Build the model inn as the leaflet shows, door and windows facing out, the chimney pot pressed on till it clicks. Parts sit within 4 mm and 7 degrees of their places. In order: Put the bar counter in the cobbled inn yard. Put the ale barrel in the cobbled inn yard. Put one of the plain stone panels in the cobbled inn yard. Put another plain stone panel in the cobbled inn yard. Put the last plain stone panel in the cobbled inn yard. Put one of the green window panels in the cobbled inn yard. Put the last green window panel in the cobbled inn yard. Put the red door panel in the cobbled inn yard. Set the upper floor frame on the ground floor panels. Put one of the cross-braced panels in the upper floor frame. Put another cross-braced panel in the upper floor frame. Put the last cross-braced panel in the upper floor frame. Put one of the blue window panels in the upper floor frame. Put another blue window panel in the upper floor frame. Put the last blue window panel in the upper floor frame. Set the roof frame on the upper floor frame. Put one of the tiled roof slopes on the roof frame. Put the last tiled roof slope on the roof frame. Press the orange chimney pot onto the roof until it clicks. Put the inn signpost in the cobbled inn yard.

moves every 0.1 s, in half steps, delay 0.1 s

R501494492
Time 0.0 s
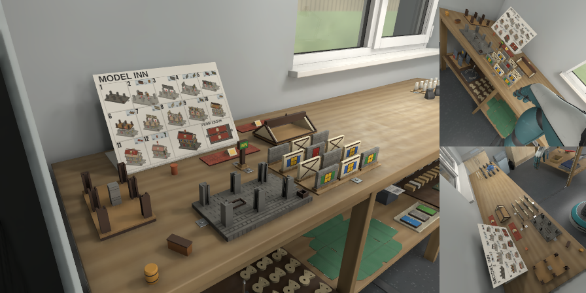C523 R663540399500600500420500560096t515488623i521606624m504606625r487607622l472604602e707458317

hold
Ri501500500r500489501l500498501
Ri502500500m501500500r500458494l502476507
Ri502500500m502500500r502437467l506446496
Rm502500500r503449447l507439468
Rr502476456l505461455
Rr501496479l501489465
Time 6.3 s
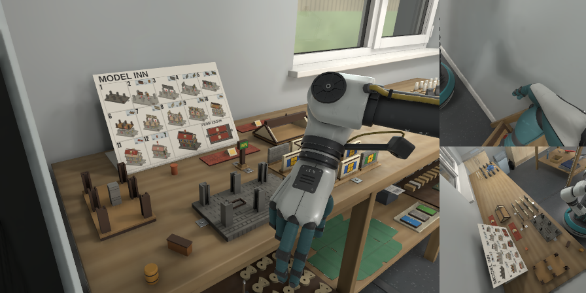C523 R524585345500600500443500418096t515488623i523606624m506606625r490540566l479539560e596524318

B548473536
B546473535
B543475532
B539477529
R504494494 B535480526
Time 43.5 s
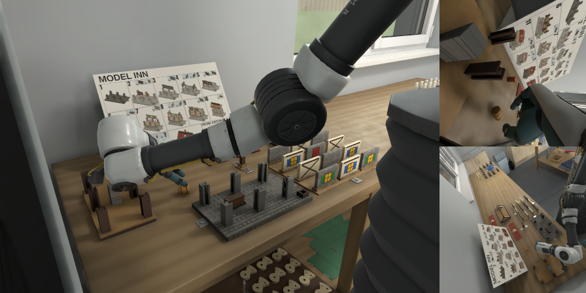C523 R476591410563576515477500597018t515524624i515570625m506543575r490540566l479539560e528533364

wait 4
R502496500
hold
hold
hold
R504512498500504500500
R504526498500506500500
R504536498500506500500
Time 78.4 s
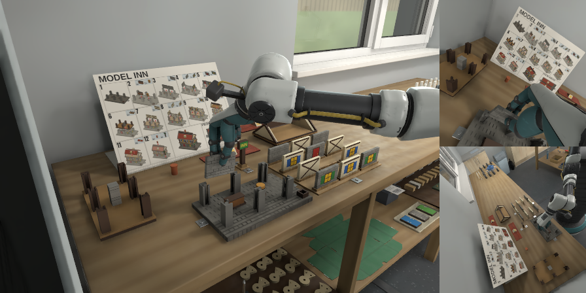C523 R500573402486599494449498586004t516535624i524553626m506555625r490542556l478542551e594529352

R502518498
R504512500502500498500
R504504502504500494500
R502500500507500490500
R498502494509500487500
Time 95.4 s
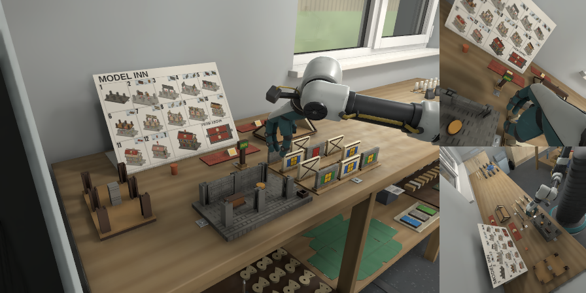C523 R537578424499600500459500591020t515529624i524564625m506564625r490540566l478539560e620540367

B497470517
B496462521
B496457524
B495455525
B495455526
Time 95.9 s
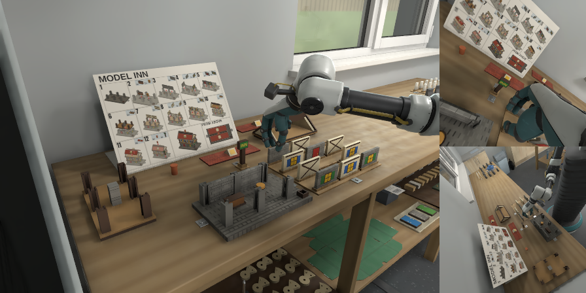C523 R535578436498600499452500588020t515529624i524564625m506564625r490540566l478539560e622540384

B495457524
B496460523
B497466519
B497473516
B498482511
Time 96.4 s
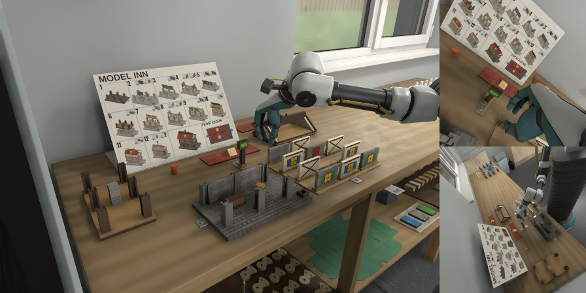C523 R532578446498600499446500584020t515529624i524564625m506564625r490540566l478539560e622540401

B499491505
hold
hold
hold
hold
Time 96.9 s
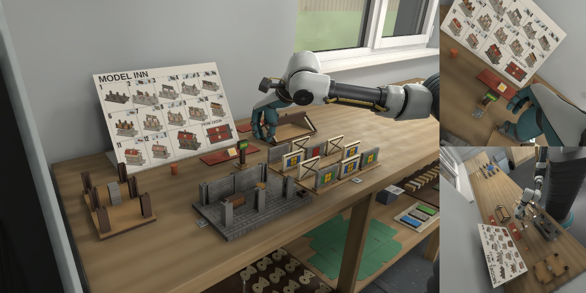C523 R531578447499600499445500583020t515529624i524564625m506564625r490540566l478539560e622540403

hold
hold
hold
hold
R516498501
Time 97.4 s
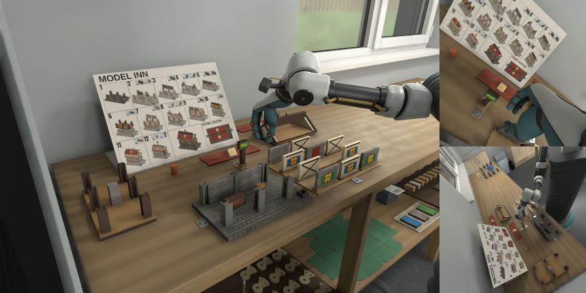C523 R532578448499600499445500583020t515529624i524564625m506564625r490540566l478539560e622540403

R532504508
R545508515502500498500
R547510517
R539508513
R530510508
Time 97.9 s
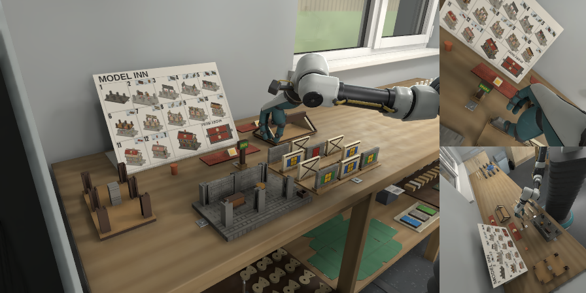C523 R541581451499600500445500583020t515529624i524564625m506564625r490540566l478539560e631542407

R520524503500498498500
R516538503
R508542503
R504536500
R500520498
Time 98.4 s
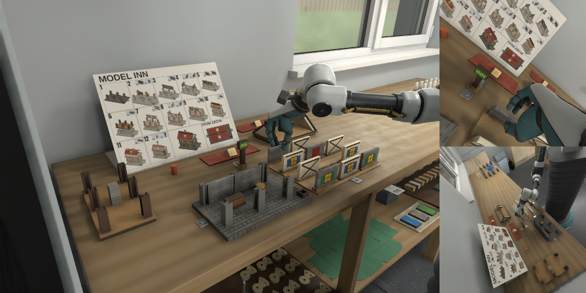C523 R544588452500600500444500583020t515529624i524564625m506564625r490540566l478539560e634543407

R500506496
hold
hold
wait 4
R498498498
hold
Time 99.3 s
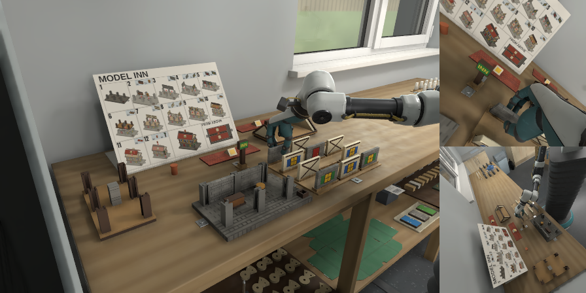C523 R544591452500600500444500583020t515529624i524564625m506564625r490540566l478539560e634543407

hold
hold
Rt500505500i500495500m500495500
hold
Ri500495500m500495500
Rt500504500i500495500m500495500
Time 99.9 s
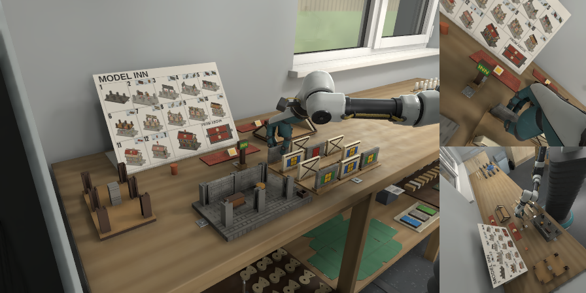C523 R543591452500600500444500583012t515533624i524560625m506560625r490540566l478539560e634543407

Rt500504500i500495500m500495500
Rt500504500i500494500m500495500
Rt500499500m500499500
Rt500505498i499498499m500498499r500500499
Rt501510497i498497498m500497498r500500497l501500497
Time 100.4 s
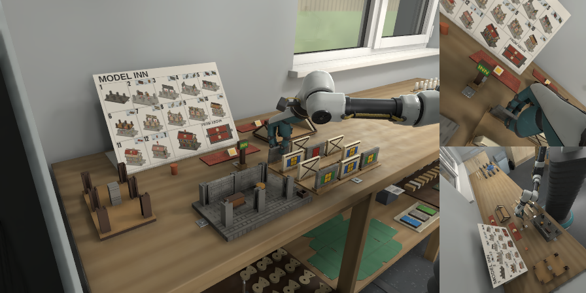C523 R543590452500600500444500583006t515534625i525555626m506555626r490540566l478539560e634543407

Ri499498498
R502484498i499496498m500496498r500500497
R500462498r500500497l501500497
R495436492500494500500m499495498
R486416477500486502500r500500497
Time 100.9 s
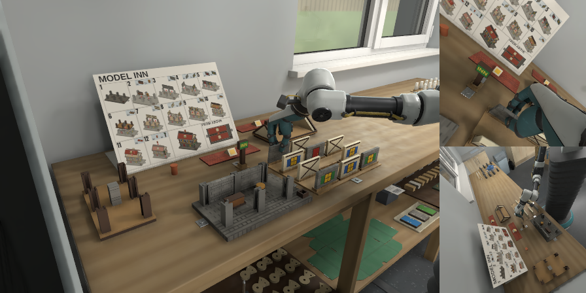C523 R543586452500600500444500583004t515536624i524556625m507556625r491540562l479539555e634543408

R471416458498472502500r499500497l500501498
R454436435498458502500
R445458422496448502500
R442472416496444502500r500501498l500501499
R442476418496442504500
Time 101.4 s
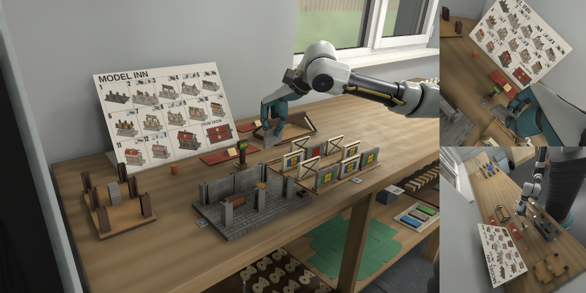C523 R533571437499600498418501558004t515536624i524556625m506555625r490540558l479540553e628542403

R442480418496444502500
R443480420496444502500
R442476418496444502500r500502499l500501499
R442478418496442502500
R440478416494442502500
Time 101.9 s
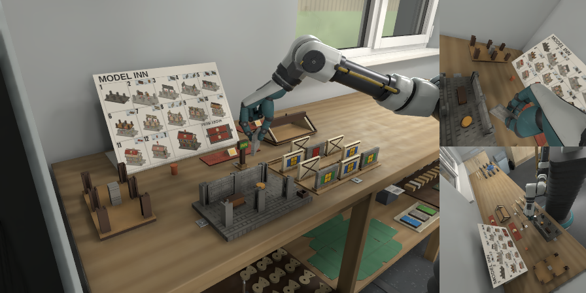C523 R520567419500600494402501518004t515536624i524556625m506555625r490542557l478541552e616539396

R442478416494442502500
R444478418496444500500
R442478416496444500500
R442480418496444500500
R447498424494448500500
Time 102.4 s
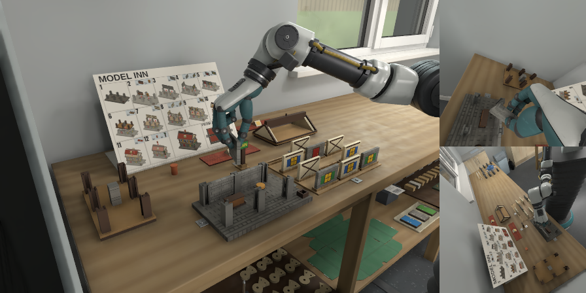C523 R503562396504599491406501465004t515536624i524556625m506555625r490543556l478542551e598528390

R456524437496458500500
R471546456498470502500
R486552475498484502500
R499540492
R504520498
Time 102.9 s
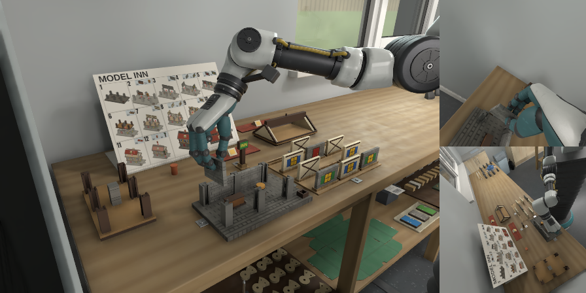C523 R497571386507599490417500444004t515536624i524556625m506555625r490543556l478542551e589520389

hold
hold
hold
R500500496504498500500t500508497i499496499
R498502494506496498500
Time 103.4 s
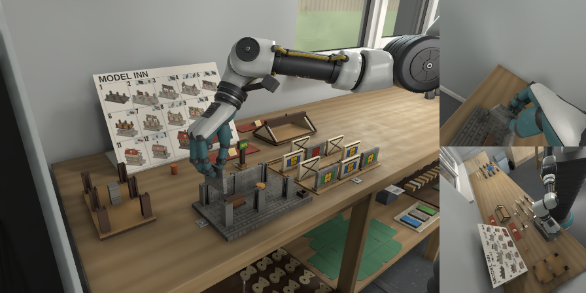C523 R497573386507599491417500444004t515536624i524556625m506555625r490543556l478542551e589520389

R498502494506494498500
R500504494504494498500
R502510496
R502518496502500500500
R500512500504500502500
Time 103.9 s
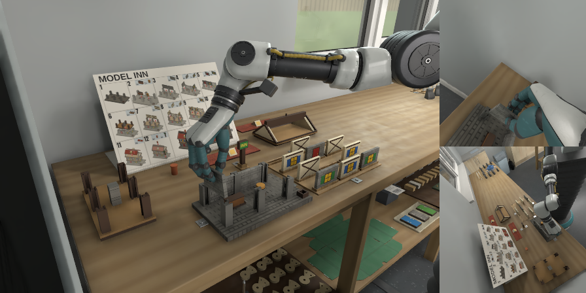C523 R496576386508599494419503441004t515536624i524556626m506555625r490543556l478542551e588518388

R500504500506500504500
R500500498512500507500
R504502494513500509500
R507506492513500509500
R506506494510500507500
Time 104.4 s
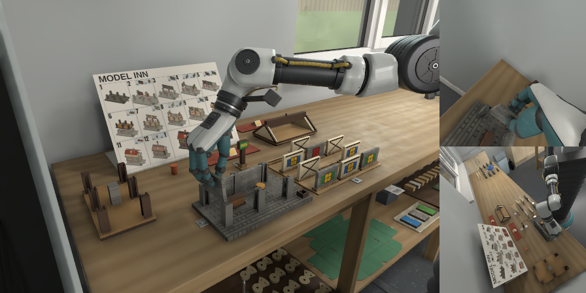C523 R496578386502600503419503442004t515536624i524556626m506555626r490543556l478542551e590521385

R504504494
hold
R502498498
hold
hold
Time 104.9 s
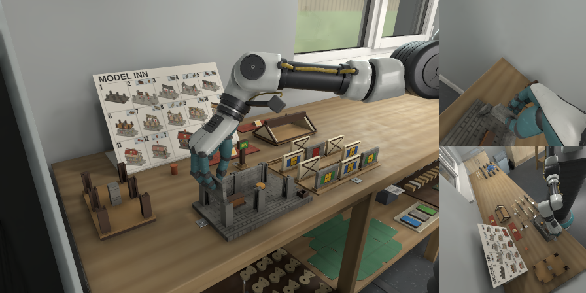C523 R497579385501600504419503442004t515536624i524556626m506555626r490543556l478542551e591522384

hold
hold
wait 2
R504508498500500504500
R506520498498502506500
R506532500498502506500
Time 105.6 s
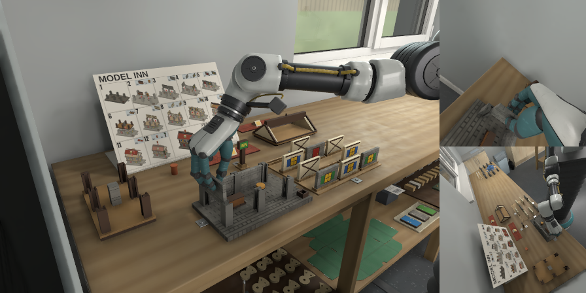C523 R497581385499600503419501442004t515536624i524556626m506555626r490543556l478542551e593524384

R502532498
R502532498
R502524498
R502516498
R502512498
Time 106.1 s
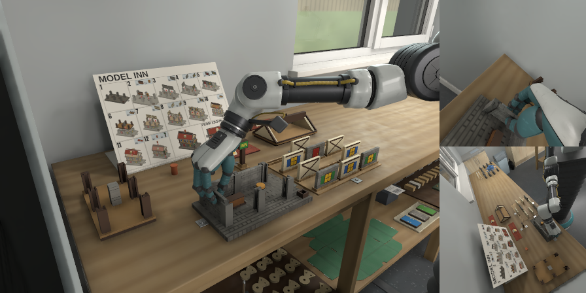C523 R497589385498600502418500442004t515536624i524556626m506555626r490543556l478542551e592523385

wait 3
Rt500504499i500498499m500498499
Rt500499500i500499500m500499500
Rt500498500i500502500m500502500
Rt500496500i500504500m500504500
R502496498t500494500i500508500m500509500r500499502l500499501
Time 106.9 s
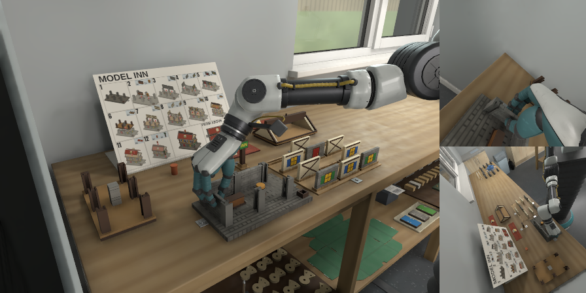C523 R497589386498600502418500442008t515534624i524557626m506557626r490543556l478542551e592523385

Ri500507500r500499504l500500503
Rt500498500m500504500r500499503l500499504
R502496496i500501500r500499506
Rl501497504
Rr500499505l501498503
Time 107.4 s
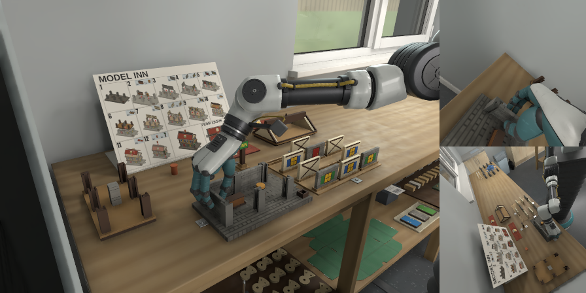C523 R497589385498600502418500442019t515530624i524564626m506564626r490541563l478540556e592523385

Rl501499503
hold
R502484498
R502464498l500500501
R508440501500502500500
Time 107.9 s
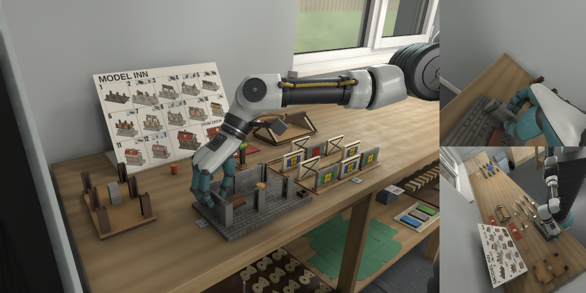C523 R497585385498600502418500442019t515530624i524564626m506564626r490540566l479539559e593524385

R522418508500506500500
R547420521500514500500
R574442537500524500500
R595472549500530498500
R605490553498534498500
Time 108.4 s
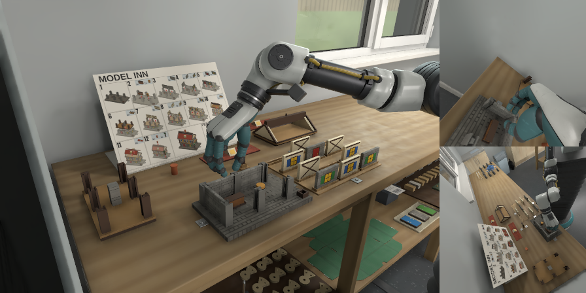C523 R510572392498600503411499455019t515530624i524564626m506564626r490540566l479539559e607535384

R606498556498536498500
R604500555500536498500
R605500553500534498500
R605500551500534500500
R605500553500536500500
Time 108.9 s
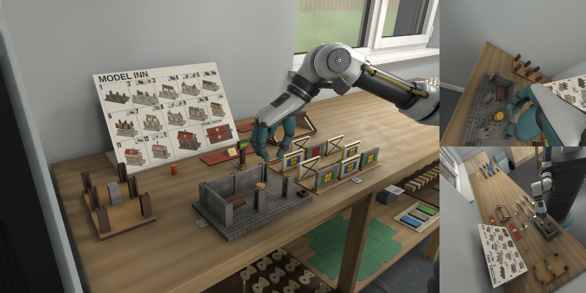C523 R538572407499600502401499486019t515530624i524564626m506564626r490540566l479539559e632545390

R605500553500538498500
R603500551500538498500
R603500551500540498500
R603500551498542500500
R605500551498544500500
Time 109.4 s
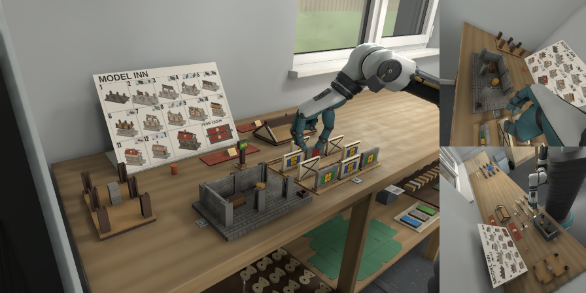C523 R561572420500600501401499517019t515530624i524564626m506564626r490540566l479539559e660545401

R605500551500546500500
R603500549500548498500
R603500547500550498500
R601500547500552500500
R599502547500554500500
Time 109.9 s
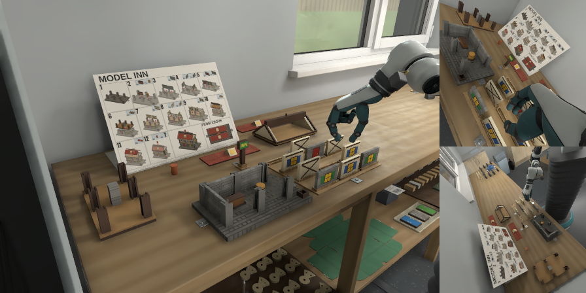C523 R589573434500600501419499558019t515530624i524564626m506564626r490540566l479539559e688532416

R597506545498554500500
R587520540498550500500
R568540531500540500500
R545554521500528500500
R523560510
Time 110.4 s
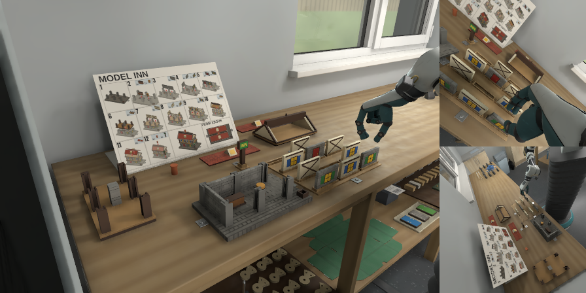C523 R607580442499600500442500581019t515530624i524564626m506564626r490540566l479539559e701518425

R508556503500506498500
R500550498
R496536498
R498518498
hold
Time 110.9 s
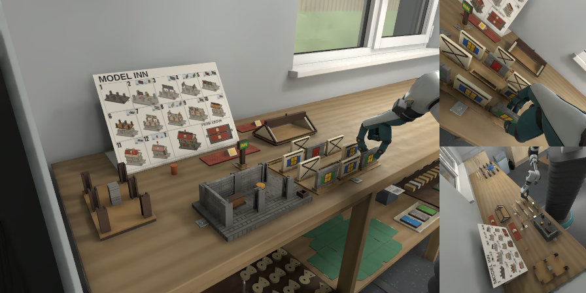C523 R608591443500600500444500583019t515530624i524564626m506564626r490540566l479539559e700524416

hold
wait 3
R496498498
R494498500
R494498500
hold
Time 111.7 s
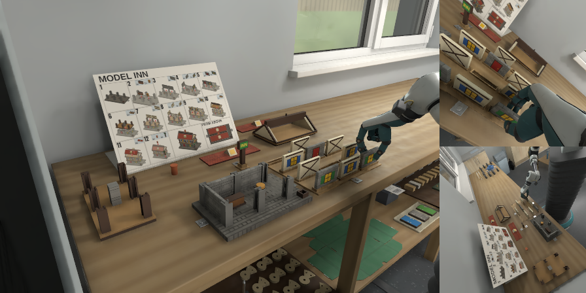C523 R607591443500600500444500583019t515530624i524564626m506564626r490540566l479539559e699524416

hold
hold
Rt500504501i500494500m500494500
hold
Rt500505500i500494500m500494500
Rt500506500i500494500m500494500
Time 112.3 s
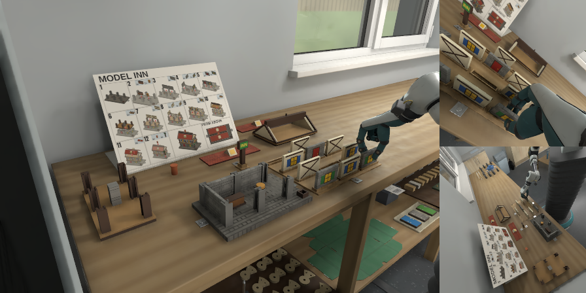C523 R607591443500600500444500583008t515534625i524558626m506558626r490540566l479539559e699524416

Rt500506500i500494500m500494500
Rt500501500i500493500m500496500
Rt501505498i499497499m500498498
Rt501511496i498497498m500497497r500500497l500500498
R498488498l501500497
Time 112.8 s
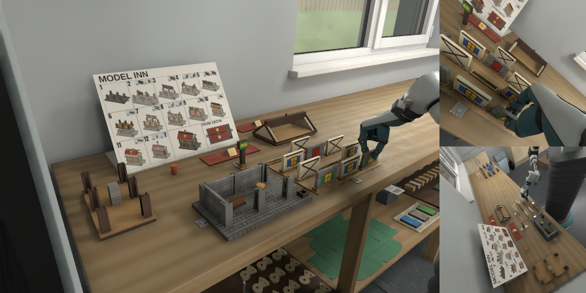C523 R607591443500600500444500583005t515535625i524555626m506555625r490540565l479539559e699524416

R498466498t501512497i499495498m500495498
R494438496500498500500t501510497i499494498r500500497l501501497
R484410493502492500500
R465404484502480498500
R438422472502464498500r500500497l500500498
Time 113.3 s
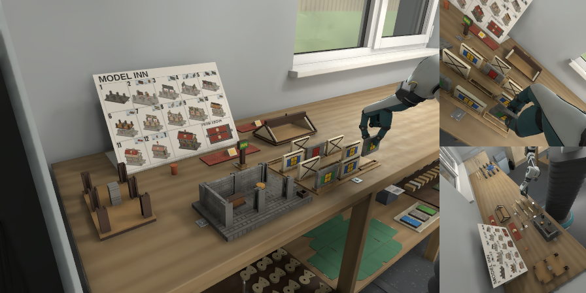C523 R605575442500600501439500579004t515537625i524555626m507555626r491540561l479540555e699516429

R416450462502452496500
R405470455504446498500
R403480453504442498500i499494498r499501498l500501498
R401484453504440498500
R401484457504440498500
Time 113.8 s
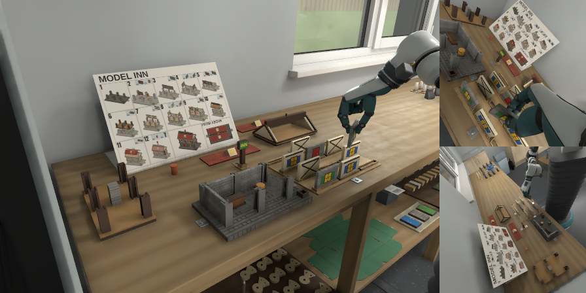C523 R583567432501600504411500545004t515536625i524555626m507555626r490541557l479541552e684532420

R403484457504442498500r500502499l500501499
R405484457504442498500
R403482455504440500500
R403482455506440500500
R405482455506442500500
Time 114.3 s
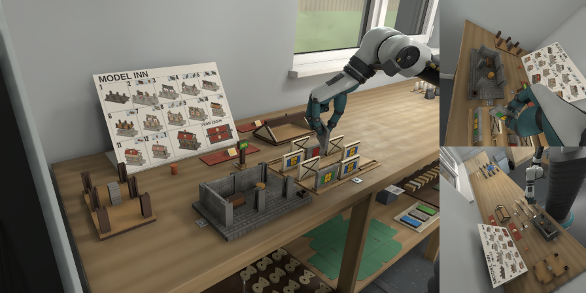C523 R559564422499600508400500496004t515536625i524555626m507555626r490543556l478542551e657543410

R407484455504442500500
R407486457504442502500
R413500460504444502500
R424526465504452502500
R446546474502466502500
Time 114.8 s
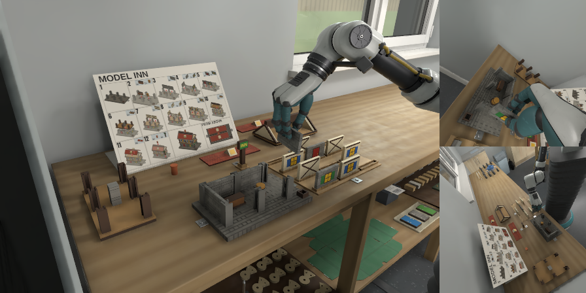C523 R536566411494599510414500448004t515536625i524555626m507555626r490543556l478542551e631543403

R471554486502482502500
R490544493
R502524496
R504504498500500500500
Rt502510497
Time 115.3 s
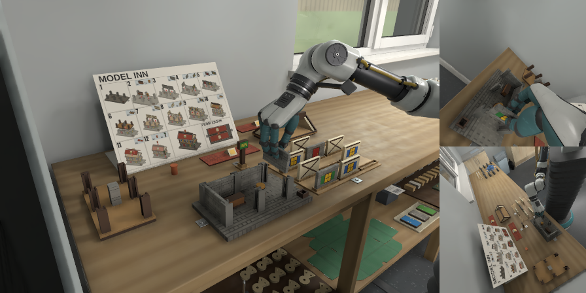C523 R534573410494599510417500444004t515536625i524555626m507555626r490543556l478542551e629543401

hold
hold
R500498498
R500500498502500502500
R500502496502500504500
R500508496502502504500
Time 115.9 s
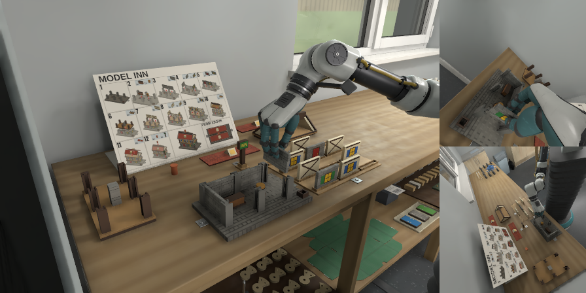C523 R533573410493599510417500444004t515536625i524555626m507555626r490543556l478542551e630543401

R500516496
R502518496500500500500
R502510494498500498500
R502502496494500496500
R500500498488500493500
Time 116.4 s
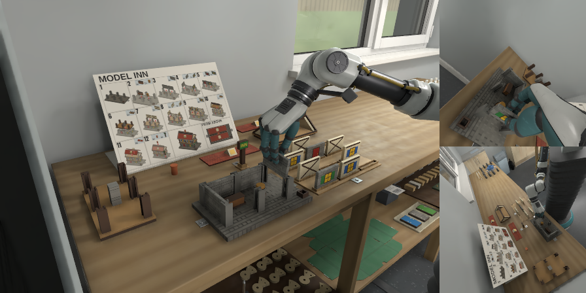C523 R534577409492599510417499445004t515536625i524555626m507555626r490543556l478542551e630543400

R498502504487500491500
R496506506488500493500
R498506504492500495500
hold
R500498498
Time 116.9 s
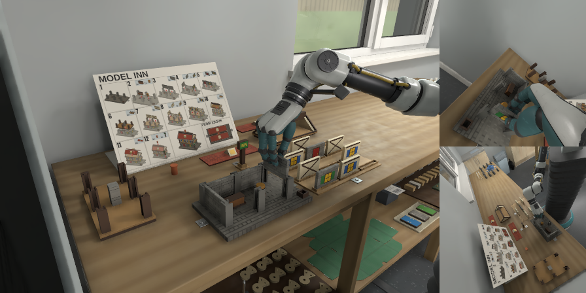C523 R533579410498600501417499445004t515536625i524555626m507555626r490543556l478542551e628542405

hold
hold
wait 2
R502496496
R504496496
hold
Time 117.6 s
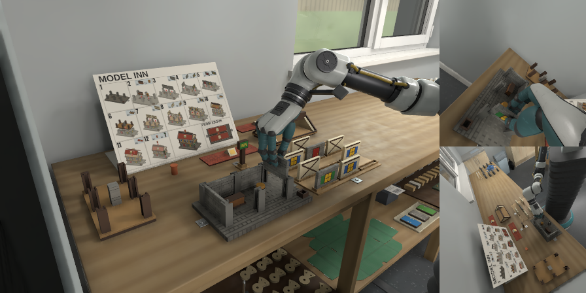C523 R533579410498600501417499445004t515536625i524555626m507555626r490543556l478542551e628542404

R502498498
hold
hold
R500508500498500498500
R498522500496500496500
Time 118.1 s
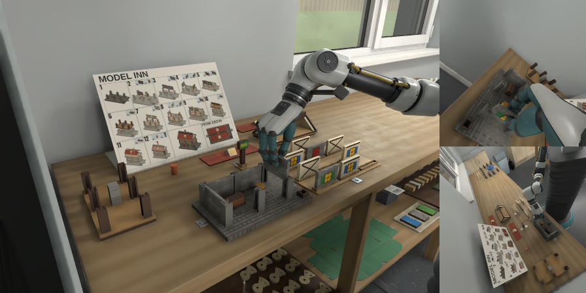C523 R533580410499600500417499445004t515536625i524555626m507555626r490543556l478542551e628542405

R498532500
R498534498
R500530498
R502526498
R502518498
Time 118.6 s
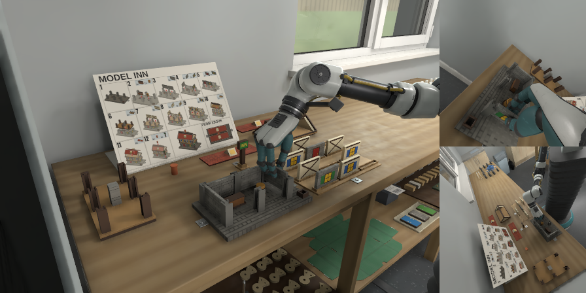C523 R533588410500600499417500445004t515536625i524555626m507555626r490543556l478542551e628542404

R502514498
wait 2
Rt502508498i499496499m499496499
Rt501503500i500499500m500499500
R500498498t500499500i500501500m500501500
Rt500497500i500503500m500503500
